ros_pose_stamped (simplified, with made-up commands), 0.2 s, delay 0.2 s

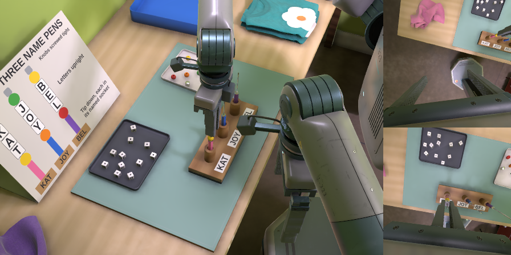R 490 -9 159, 0 0 -100, -34 -94 0, 14. L 364 300 332, 0 0 -100, 0 -100 0, 128. Base. Camera 513 771 1098, 2 -64 -77, -100 -3 0
right_pose: {position: {x: 0.4898, y: -0.0090, z: 0.1595}, orientation: {x: 0.985, y: -0.173, z: -0.002, w: 0.002}}
right_gripper: {position: 0.0137}
left_pose: {position: {x: 0.3636, y: 0.2998, z: 0.3317}, orientation: {x: 1.000, y: 0.001, z: -0.001, w: 0.001}}
left_gripper: {position: 0.1280}
base: {forward: 0.0000, left: 0.0000, turn_left: 0.000}

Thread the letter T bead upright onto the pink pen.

right_pose: {position: {x: 0.4900, y: -0.0091, z: 0.1406}, orientation: {x: 0.985, y: -0.173, z: 0.000, w: 0.001}}
right_gripper: {position: 0.0102}
left_pose: {position: {x: 0.3634, y: 0.2998, z: 0.3319}, orientation: {x: 1.000, y: 0.001, z: -0.001, w: 0.001}}
base: {forward: 0.0000, left: 0.0001, turn_left: 0.000}
